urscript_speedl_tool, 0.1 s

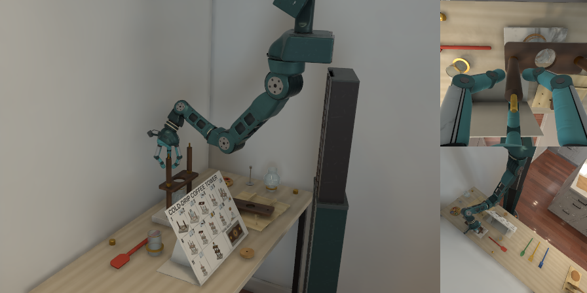R -193 812 1932, 0 100 1, 84 -1 54, 31, tips 0 -24 152, 21 12 152, -21 12 152. Base. Camera 1094, 1 35 94, 100 -3 0

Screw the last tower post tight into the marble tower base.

speedl(in_tool([0.000, 0.000, 0.000, 0.03, -0.01, -1.03]), a=5)
rq_move(207)
set_thumb([0.000, 0.012, -0.004])
set_index([-0.021, -0.012, -0.001])
set_middle([0.000, 0.000, 0.000])
set_base([0.000, 0.000, 0.00])
